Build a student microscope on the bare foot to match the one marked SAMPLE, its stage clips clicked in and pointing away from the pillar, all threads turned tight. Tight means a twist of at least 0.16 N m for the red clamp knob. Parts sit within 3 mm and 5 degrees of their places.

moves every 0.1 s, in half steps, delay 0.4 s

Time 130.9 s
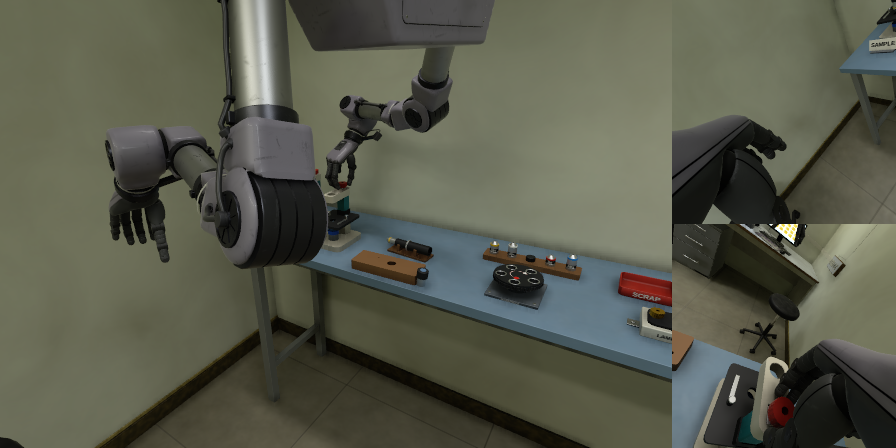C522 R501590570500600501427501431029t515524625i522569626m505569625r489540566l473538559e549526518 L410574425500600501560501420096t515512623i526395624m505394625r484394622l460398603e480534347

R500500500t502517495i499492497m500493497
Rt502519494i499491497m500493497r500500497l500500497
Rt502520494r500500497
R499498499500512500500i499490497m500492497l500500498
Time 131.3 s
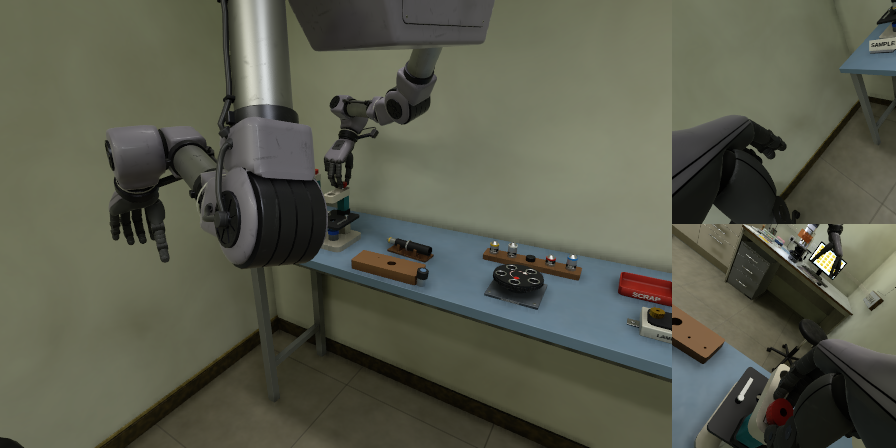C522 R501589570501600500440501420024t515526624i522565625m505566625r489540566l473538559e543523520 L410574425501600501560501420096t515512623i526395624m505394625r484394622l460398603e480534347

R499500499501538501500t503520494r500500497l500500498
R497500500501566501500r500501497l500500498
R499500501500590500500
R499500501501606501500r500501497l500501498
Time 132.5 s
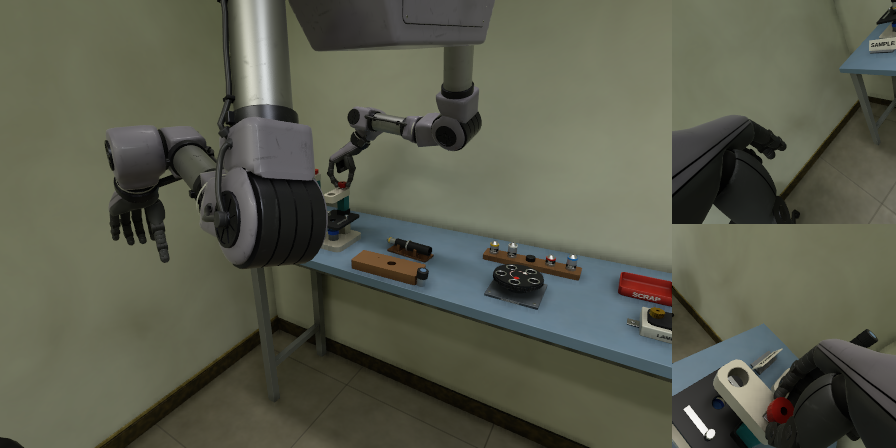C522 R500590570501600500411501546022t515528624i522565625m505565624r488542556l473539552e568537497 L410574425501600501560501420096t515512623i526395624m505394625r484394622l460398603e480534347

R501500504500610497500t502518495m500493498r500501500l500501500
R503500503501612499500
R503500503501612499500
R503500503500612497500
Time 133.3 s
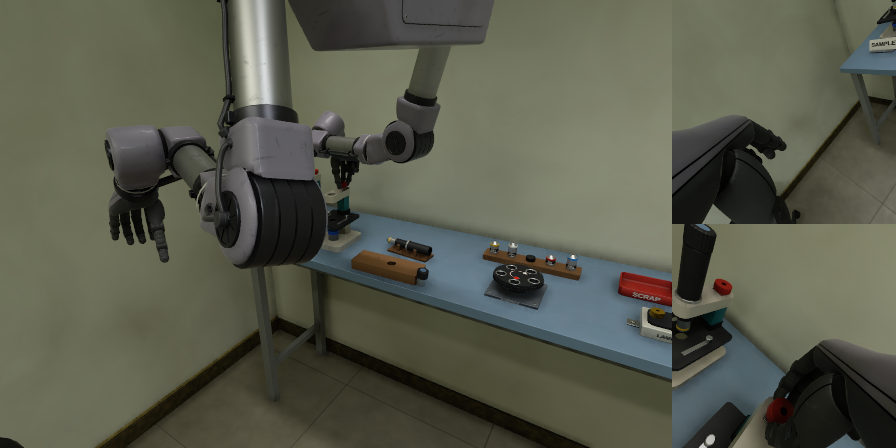C522 R500590570499600500563500578022t515528624i522564625m505565625r488543556l472540551e533539484 L410574425500600501560501420096t515512623i526395624m505394625r484394622l460398603e480534348

R503500500500486500500i500501500
R501500499500440500500t500500499i500501500m500501500
R500502500500408500500i500502500
R499502499499392499500t499497500i500504500m500504500
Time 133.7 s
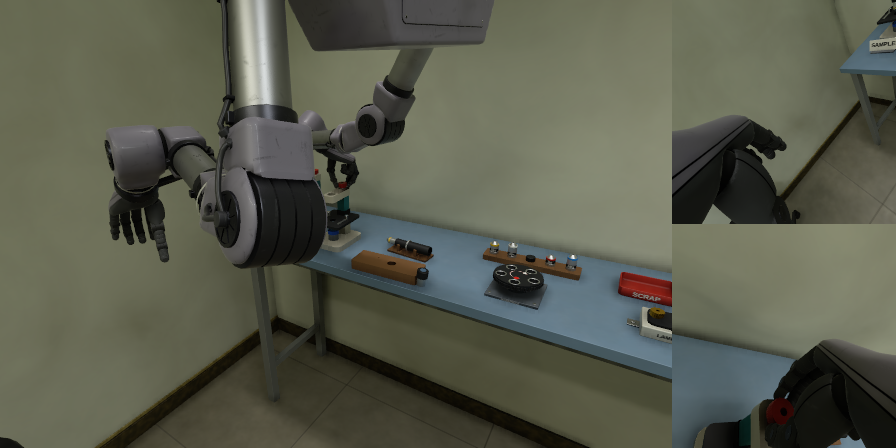C522 R500590571500600501594499533025t515525624i522565625m505566625r488543556l472540551e523532495 L410574426500600501560501420096t515512623i526395624m505394625r484394622l460398603e480534347

R501500499500388500500m500503500
R500498500501386501500
R500498500501388501500t500499500i500501500m500501500r500498504l500499504
R499498499500388500500i500501500m500501500r500497506
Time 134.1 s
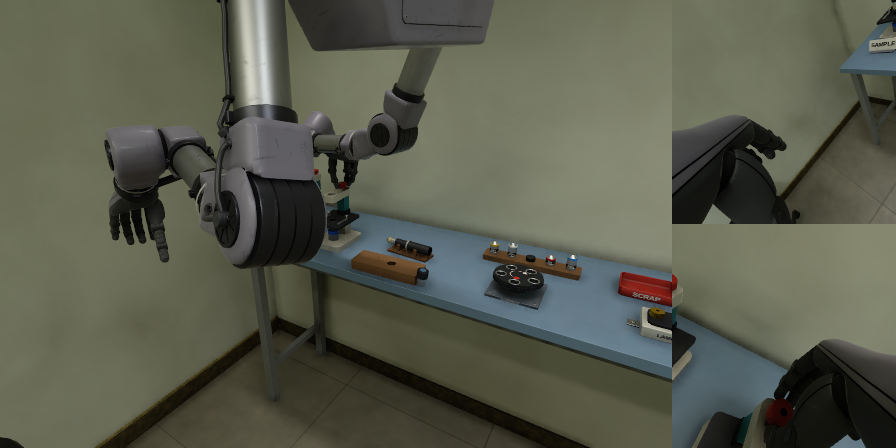C522 R500590570500600500567500574027t515524624i522567625m505567625r488543556l472540551e529537487 L410574425501600501560501420096t515512623i526395624m505394625r484394622l460398603e480534347

R499498499500386500500i500501500r500497507l500499504
R500498500500390503500r500499506l500499504
R500498500498390504500i500501500r500500504l500499504
R500498500500386503500l500499503
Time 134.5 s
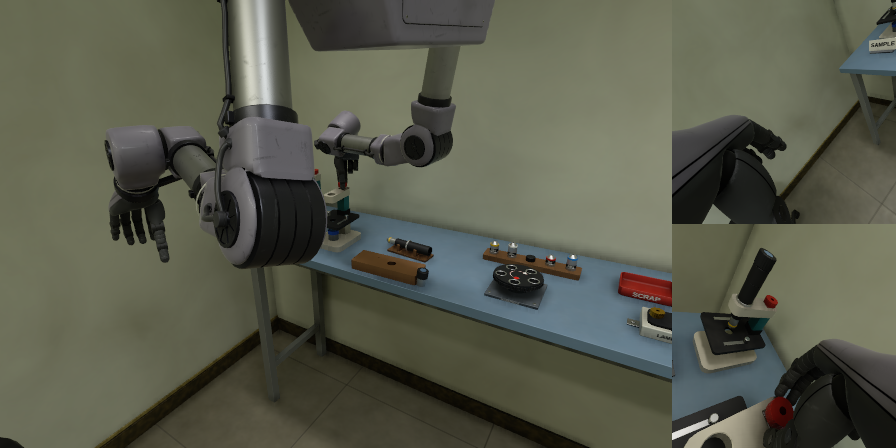C522 R500590570501600500490501599033t515522624i523570625m505570625r488542558l472539553e547542479 L410574425501600501560501420096t515512623i526395624m505394625r484394622l460398603e480534347

R500496500500388503500r500500501l500499502
R499496499499386501500r500500501
R499496501499388501500
R499496501497386503500
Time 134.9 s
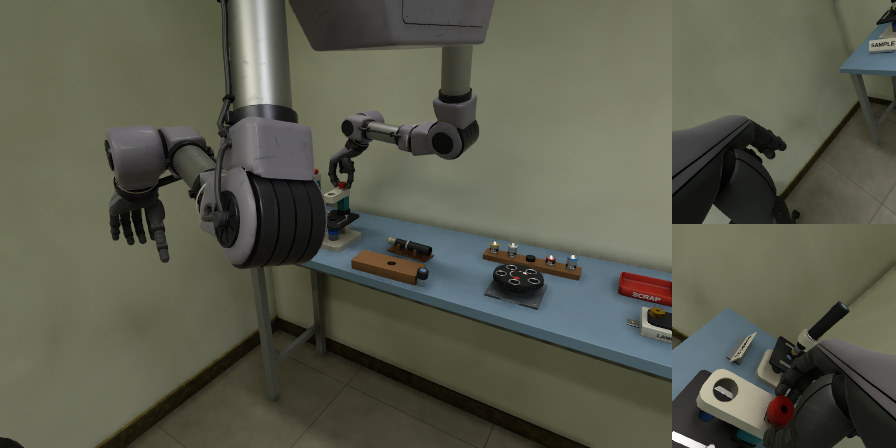C522 R501590570502600500414501552033t515522624i523571625m505570625r489540565l473538559e567538492 L410574425501600501560501420096t515512623i526395624m505394625r484394622l460398603e480533347

R499496501497388503500
R497496500499398501500t500503500i500497500m500497500
R499496499497418500500t500504500i500496500m500496500
R500498497497448500500t500504500i500496500
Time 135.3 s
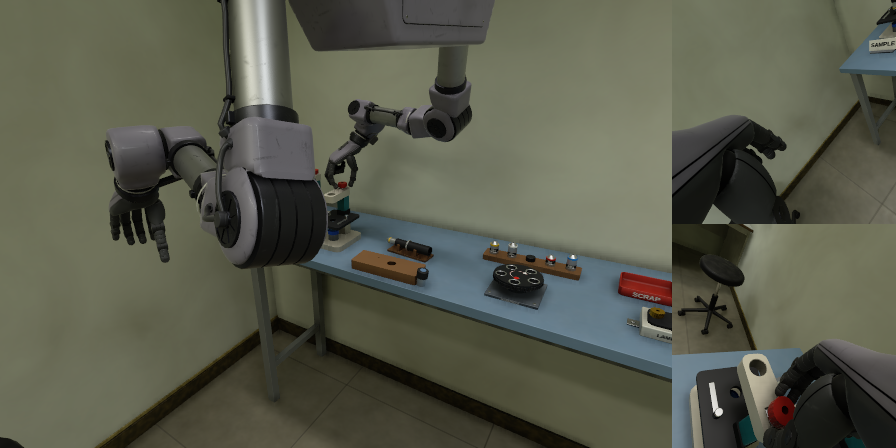C522 R501590570502600501402502481034t515522624i523571625m505571625r489540566l473537559e566533506 L410574425501600501560501420096t515512623i526395624m505394625r484394622l460398603e480534347

R499498499499476499500t500504500i500496500m500496500
Rt500504500i500497500
Ri500499500m500499500
Rt501511497i500497499m500497498r500500497l500500498
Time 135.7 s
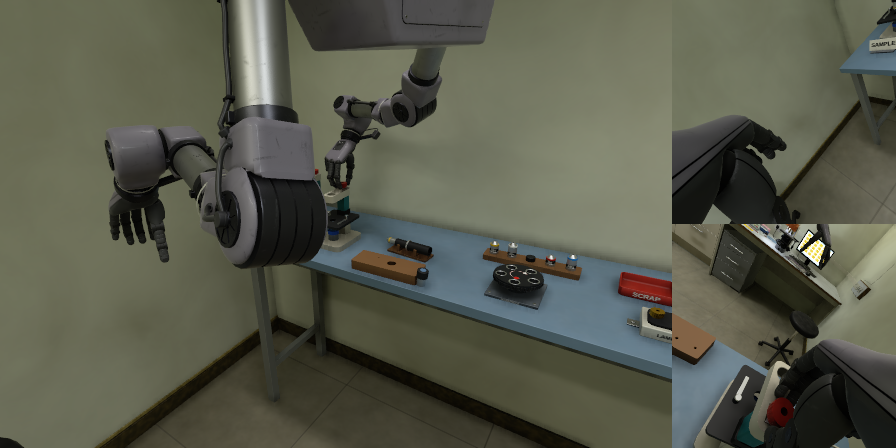C522 R501590570500600500435500424028t515525624i522568625m505568625r489540566l473537559e547525519 L410574425500600501560501420096t515512623i526395624m505394625r484394622l460398603e480534347

Rt502517495i500494498m500493497
Rt502518494i499493498r500500497l500500497
R497500500t502519494i499492498m500492497r500500497
Rr500500497l500500498
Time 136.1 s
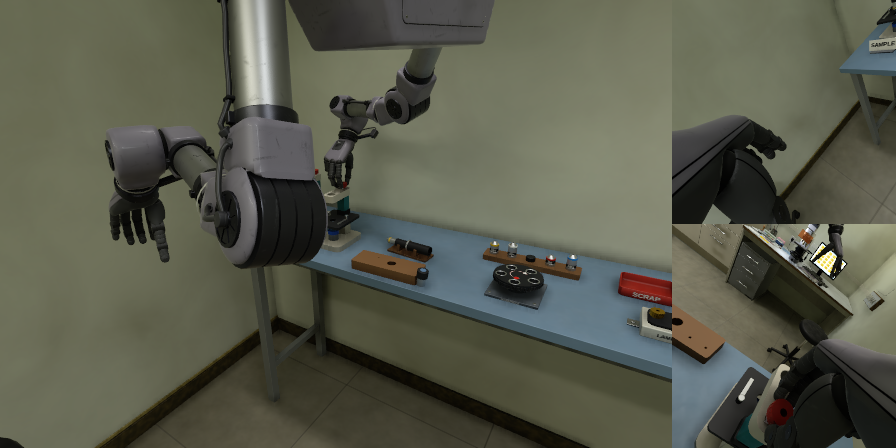C522 R501590570501600500440501420024t515526624i522565625m505566625r489540566l473537559e543523520 L410574425501600501560501420096t515512623i526395624m505394625r484394622l460398603e480534347

R497500500l500500498
Rr500500497l500500498
Rm500492497l500500498
R497500500501504501500
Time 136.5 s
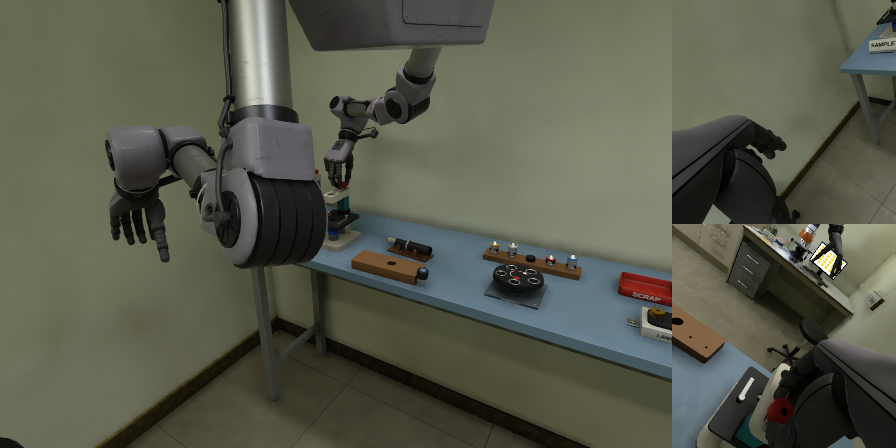C522 R501590570501600500440501420022t515528624i522565625m505566624r489540562l473537556e543523520 L410574426501600501560501420096t515512623i526395624m505394625r484394622l460398603e480534347

R497500500501526501500r500501498l500501498
R497500500500552500500
R497500500500580500500
R497500500501600501500t501516495i500494498m500493498r500501499l500501499
R497500500503608503500t501518494i499492497m500492497l500501499
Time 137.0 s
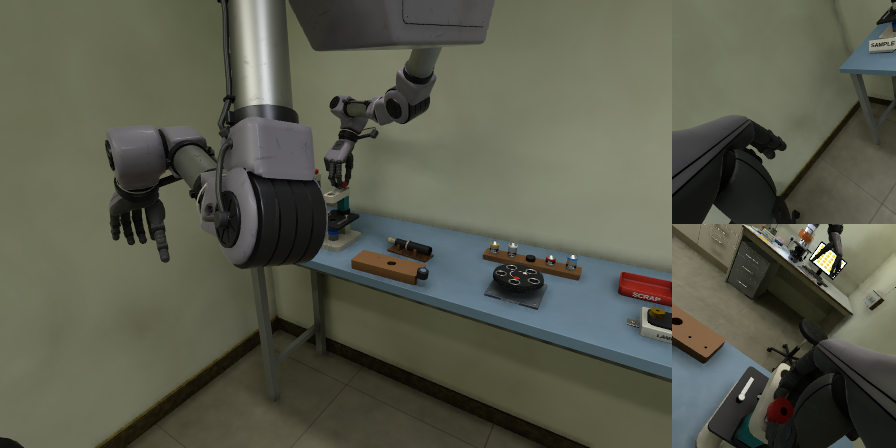C522 R501590570501600501437501422022t515528624i522565625m505565624r489540558l473537554e546524519 L410574425501600501560501420096t515512623i526395624m505394625r484394622l460398603e480534347

R496500501501612501500r500501499
R497500503501610501500r500501499l500501499
R497500503503610503500l500501499
R497500503503610500500
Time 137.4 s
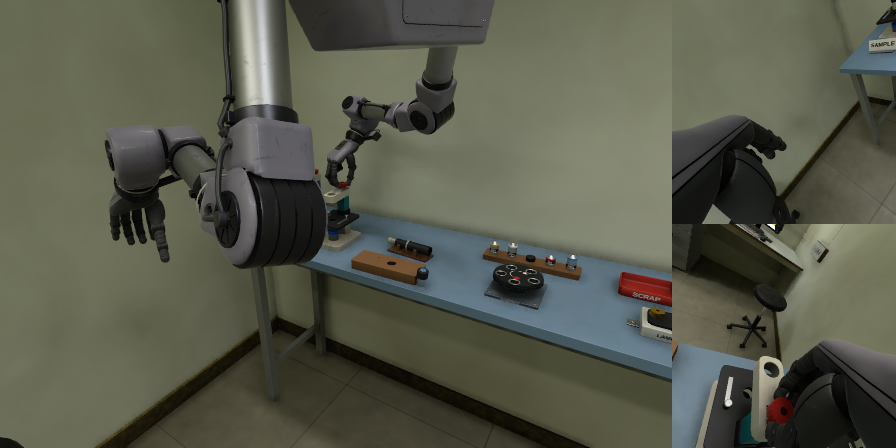C522 R501590570502600500403502475022t515528624i522565625m505565625r488542557l473539552e564532508 L410574425501600501560501420096t515512623i526395624m505394625r484394622l460398603e480534347

R498500504501610499500
R498500504503610500500
R498500504501612499500
R500500503500610497500
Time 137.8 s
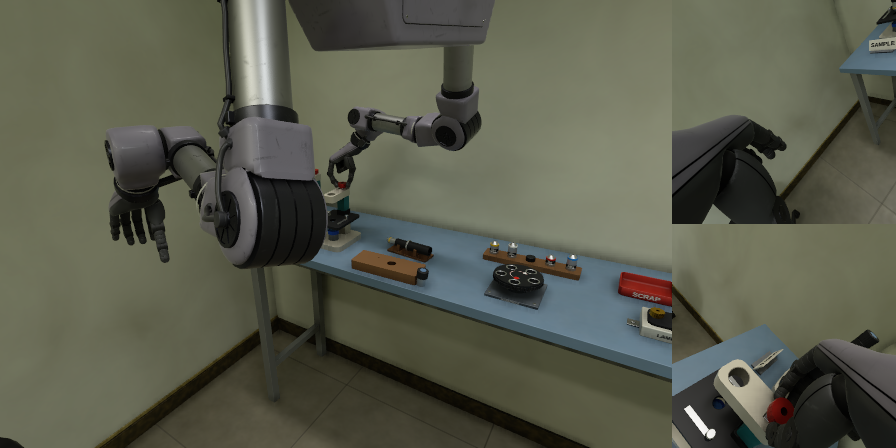C522 R500590570500600499416501554022t515528624i522564624m505565624r488543556l472540551e566539490 L410574425501600501560501420096t515512623i526395624m505394625r484394622l460398603e480534347

R501500504502610496500
R501500504502610496500
R503500503500610497500
R503500503500614497500
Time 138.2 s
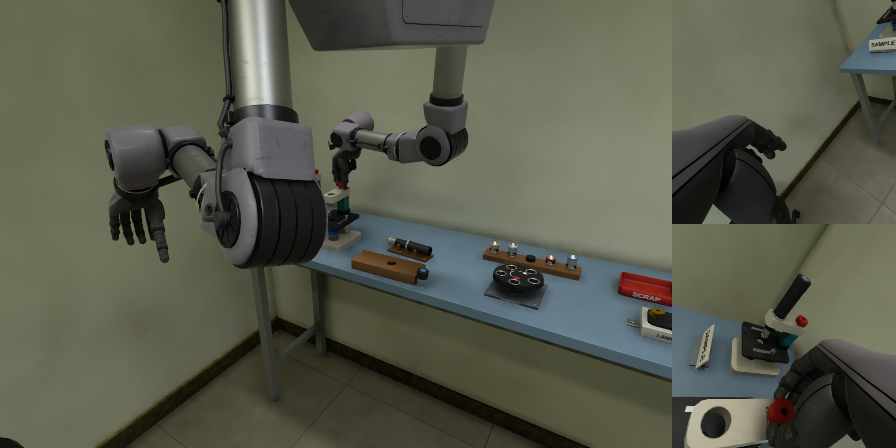C522 R500590570499600499474501597022t515528624i522564624m505565624r488543556l472540551e554542480 L410574425501600501560501420096t515512623i526395624m505394625r484394622l460398603e480534348

R501500501500610497500t502514496i500495499m500494498
R503498500499590496500t501505499i500498500m500498499
R503498500497564497500t501500500i500501500m500500499
R503500500499512499500t500499500m500501500
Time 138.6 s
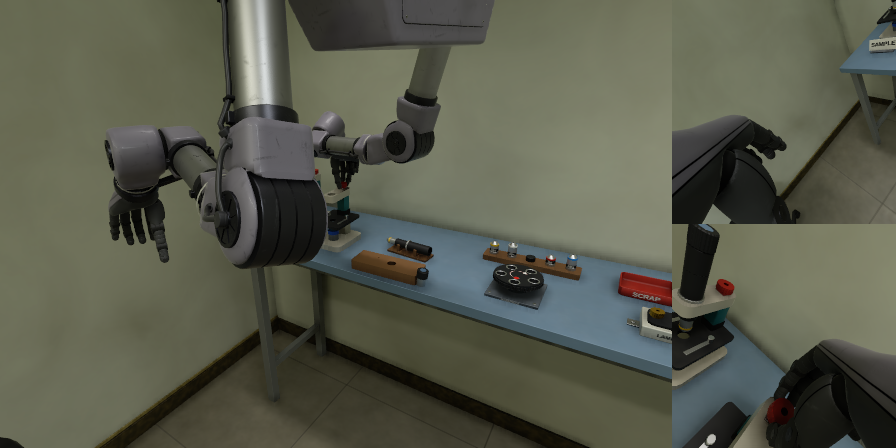C522 R500590570499600500553501585022t514528624i522564624m505565624r488543556l472540551e535540483 L410574425500600501560501420096t515512623i526395624m505394625r484394622l460398603e480534347

R501500499499462499500i500501500
R500500497499422499500t501500500i500501500m500501500
R499500499499400499500t500498500i500503500m500502500
R500502497499392499500
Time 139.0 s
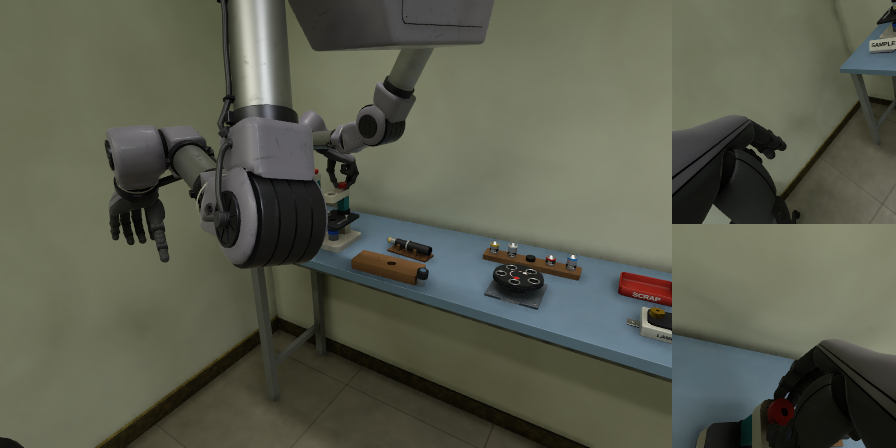C522 R500590571500600501594500534024t514527624i522565625m505566624r488543556l472540551e523532495 L410574425500600501560501420096t515512623i526395624m505394625r484394622l460398603e480534347

R501502499500388500500i500501500
R501500499500390500500t500499500i500501500m500501500r500499504l500499503
R501498499500390500500i500502500m500501500r500498506l500499504
R500500500500386500500i500502501m500502501r500497506l500499504
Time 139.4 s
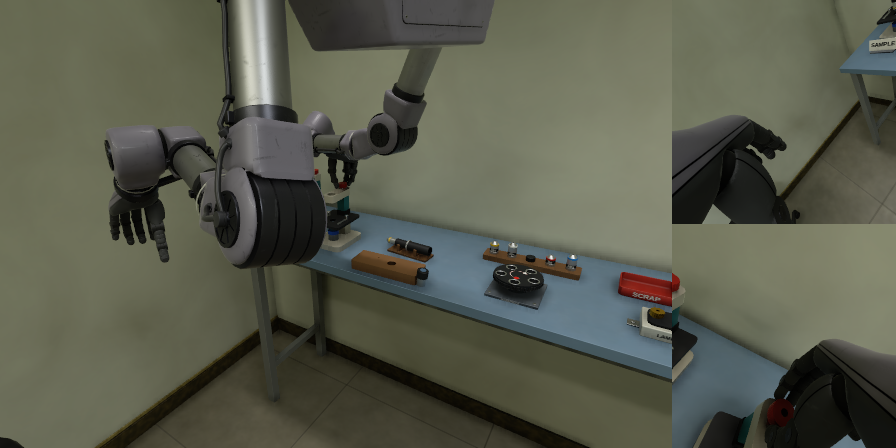C522 R500590571500600500567500574027t514525624i522566624m505568624r488543556l472540551e531538486 L410574425501600501560501420096t515512623i526395624m505394625r484394622l460398603e480534347

R500500500499388501500i500502501r500499505l500499505
R500500500499388501500t501499501r500500504l500499504
R501498499499386501500i500501500r500500503l500499504
R501498499499388501500r500500502
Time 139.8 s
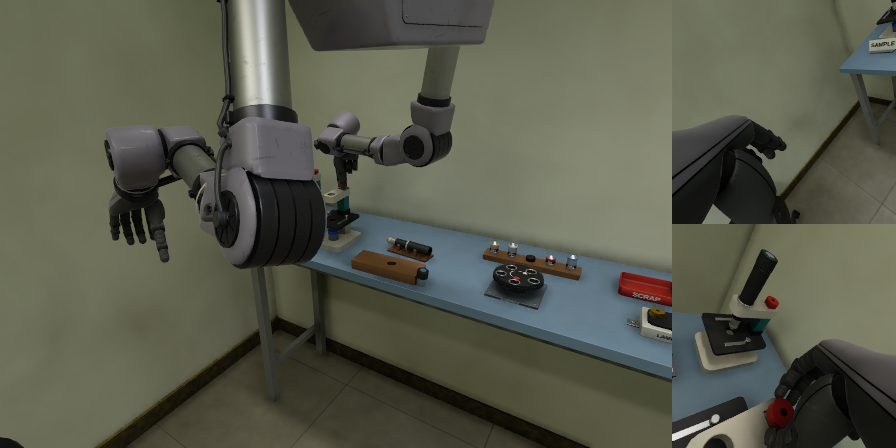C522 R500590570501600500490500600030t514524624i522568624m505569624r488541559l472539553e549542479 L410574425501600501560501420096t515512623i526395624m505394625r484394622l460398603e480533347

R500498500497388503500
R500500500497388503500r500500501
R501498501499386501500
R501498501497390500500
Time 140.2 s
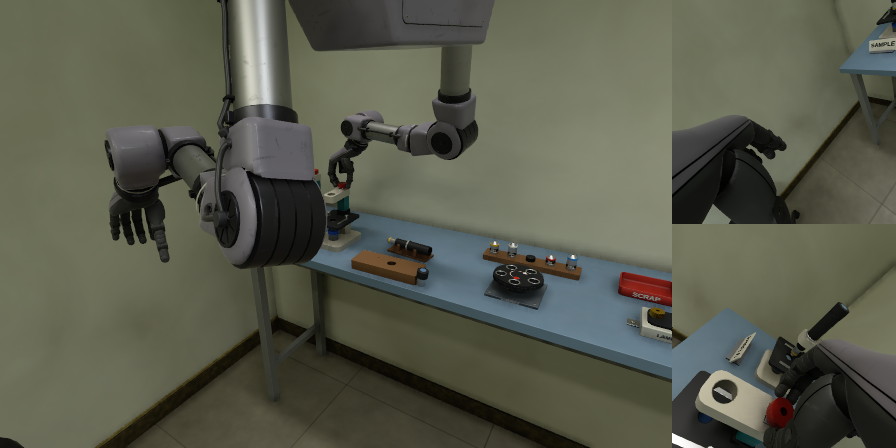C522 R500590570502600500420501560033t515523624i523570625m505571625r489540565l473538558e566539490 L410574425501600501560501420096t515512623i526395624m505394625r484394622l460398603e480533347

R500498500497394500500t500503500i500499500m500498500
R499496499497408500500t500506500i500496500m500495500
R500496497496432498500t500506500m500495500
R500498497496462498500i500495500m500495500
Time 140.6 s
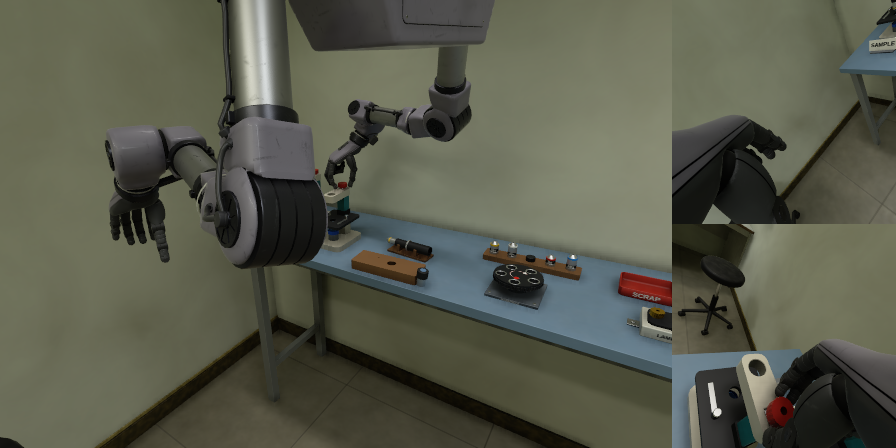C522 R500590570501600502402501480033t515522625i523571625m505571625r489540566l473538559e564532508 L410574425501600501560501420096t515512623i526395624m505394625r484394622l460398603e480534347

Rt500503499i500499500m500499500
Rt501511497i500497499m500497498r500500498l500500499
Rt501519494i500494498m500494497r500500497l500500497
R499498499500504500500i500493498m500493497
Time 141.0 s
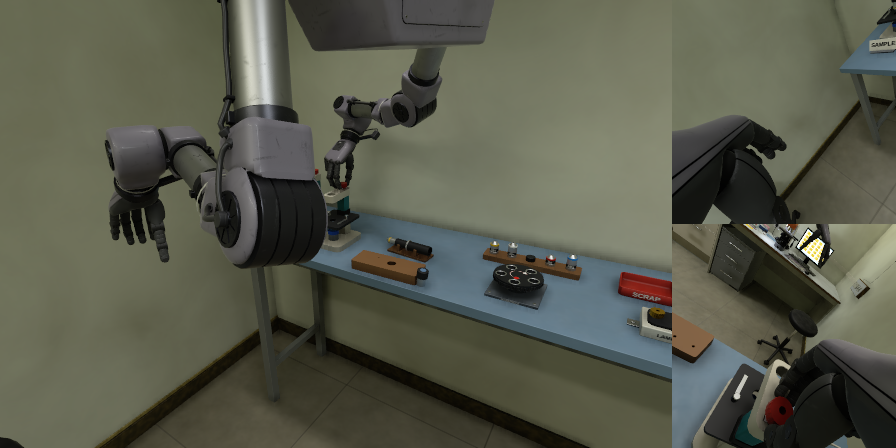C522 R501590570500600501435501424026t515526625i522568625m505567625r489540566l473538559e545524519 L410574425500600501560501420096t515512623i526395624m505394625r484394622l460398603e480534347

R499498499500524500500t502520494m500492497r500500497
R499500499500552500500i499493498r500500497l500500498
R499500499500580500500l500500498
R497500500501600501500r500500497l500500498
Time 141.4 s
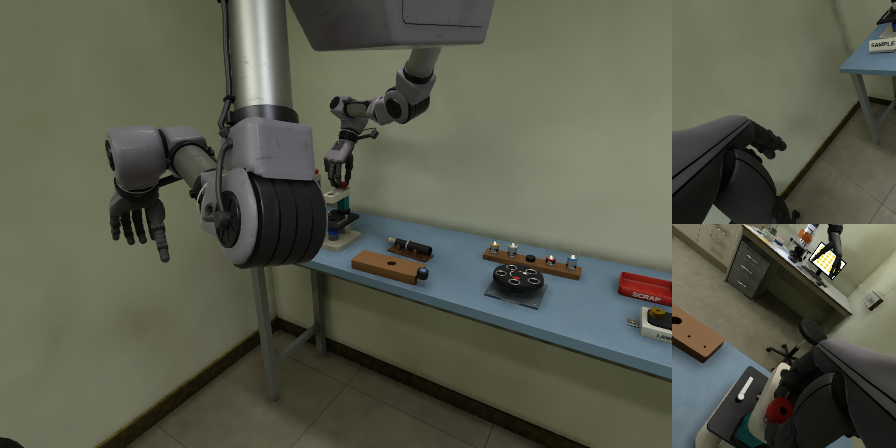C522 R501590570500600500440500420022t515528624i522566625m505565625r489540564l473538557e543523520 L410574426501600501560501420096t515512623i526395624m505394625r484394622l460398603e480534347

R496500498501606501500t502518494l500501498
R497500500501608501500
R497500500501612501500m500493497r500501498l500501498
R496500501503614503500
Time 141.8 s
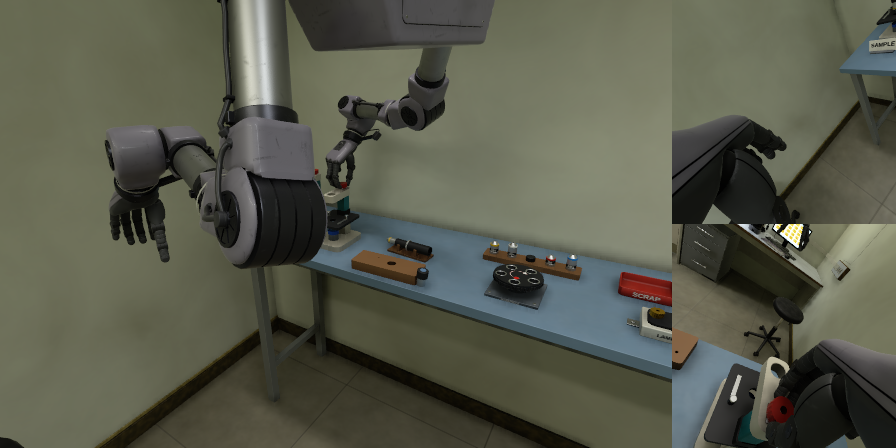C522 R501590570502600500410502456022t515529624i522566625m505565625r489540561l473538555e560530512 L410574425501600501560501420096t515512623i526395624m505394625r484394622l460398603e480534347

R496500501501610501500
R497498503503608500500r500501498l500501498
R497498503501612499500t503519494m500492497
R497500503501612499500
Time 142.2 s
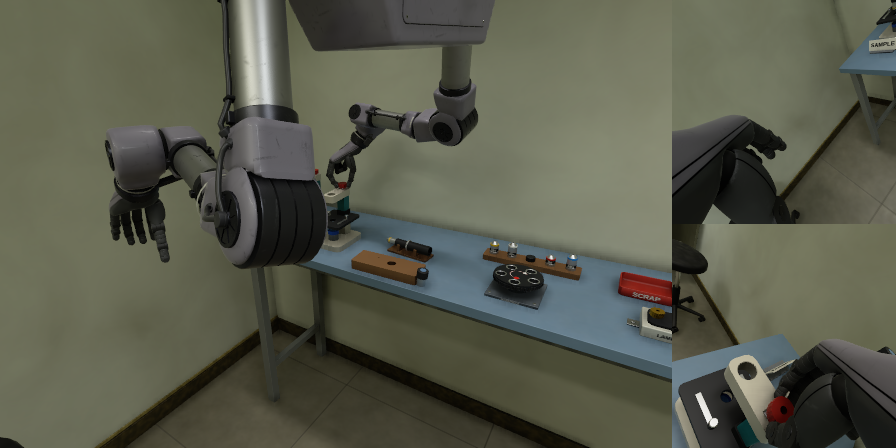C522 R500590570501600499407501536022t515528624i522566625m505565625r488541558l473539553e568538494 L410574425501600501560501420096t515512623i526395624m505394625r484394622l460398603e480534347

R498500504503610497500t503520494i499492498r500501500
R498498504503612497500r500501500
R498498504500612497500t503520494
R501498504500610497500
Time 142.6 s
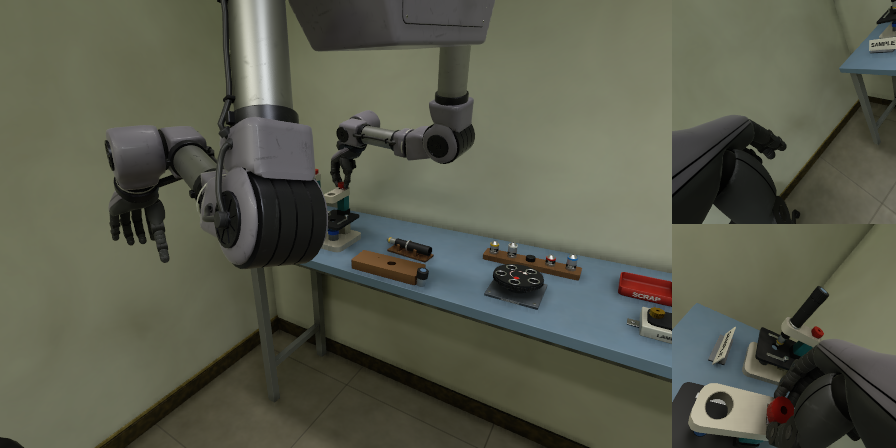C522 R500590570499600499464501593022t514529624i522566625m505565624r488542556l472540551e554542480 L410574425501600501560501420096t515512623i526395624m505394625r484394622l460398603e480534347

R501498504500612497500
R501498504500608497500t503515496i500495499m500494498
R503498503499590496500t501505499i500498500m500498500
R501498501499564496500t500499500i500501500m500501500
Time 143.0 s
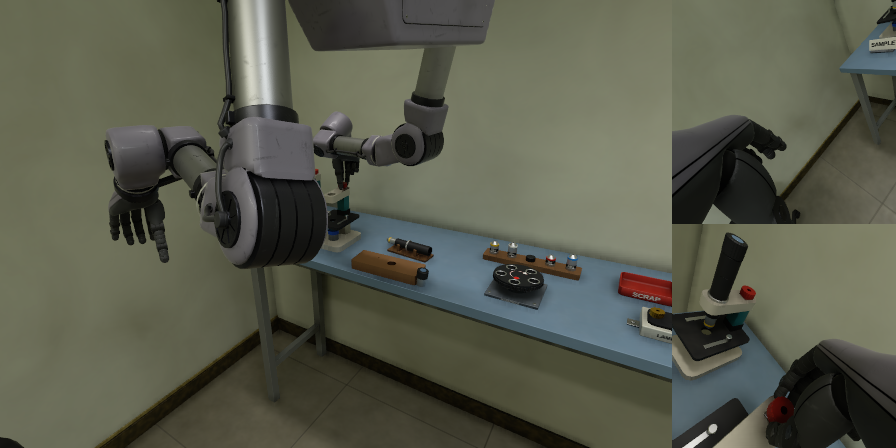C522 R500590570499600500545501589022t515528624i522565625m505565624r488543556l472540551e536540483 L410574425500600501560501420096t515512623i526395624m505394625r484394622l460398603e480534347

R501498501497512497500
R501498501497462497500i500501500m500501500
R501500499499424499500t501500500i500502500m500501500
R500502497499398499500t500498500i500504500m500503500
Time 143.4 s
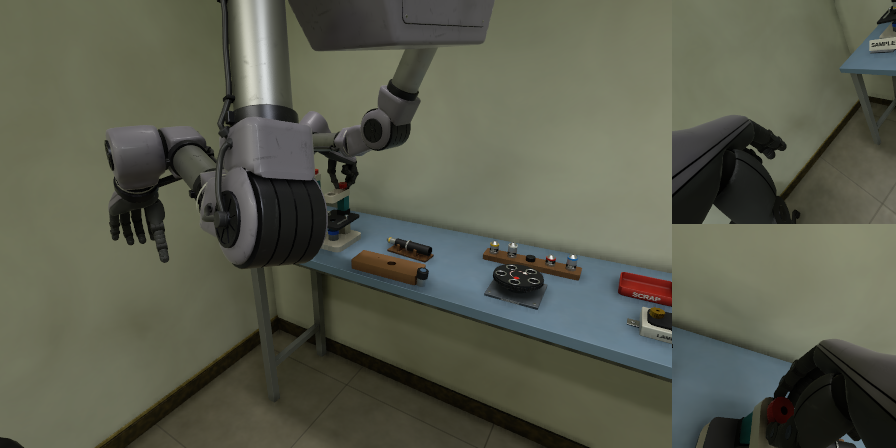C522 R500590570499600501593500538023t514527624i522566625m505566625r488543556l472540551e523532495 L410574425500600501560501420096t515512623i526395624m505394625r484394622l460398603e480534347

R500502497499392499500i500503500
R501500499500388500500t500498499i500501500
R500500500500390500500t500498500r500499503l500499503
R501500499500388500500i500501500m500501500r500499505l500499504
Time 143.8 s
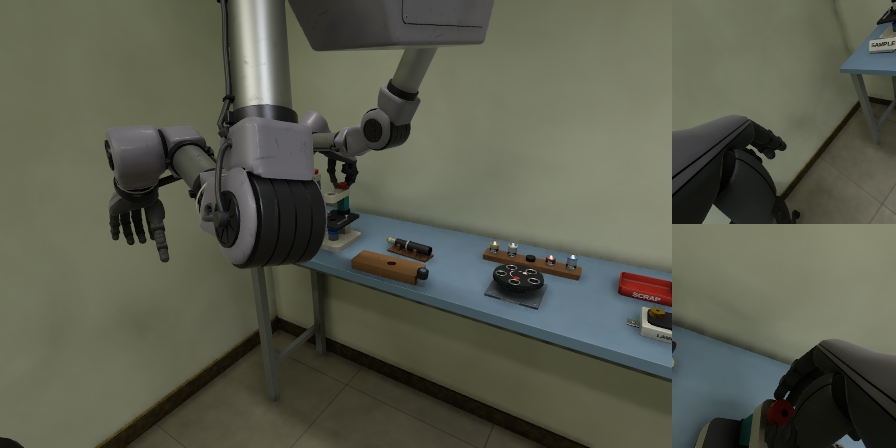C522 R500590571500600500580500560026t515526624i522567625m505567625r488543556l472540551e528536489 L410574426501600501560501420096t515512623i526395624m505394625r484394622l460398603e480534347

R500500500500388500500r500499505l501498505
R501500499500388500500r500499505l500499505
R500500497499388501500r500499505l500499504
R500500500499388501500r500499504l500500503
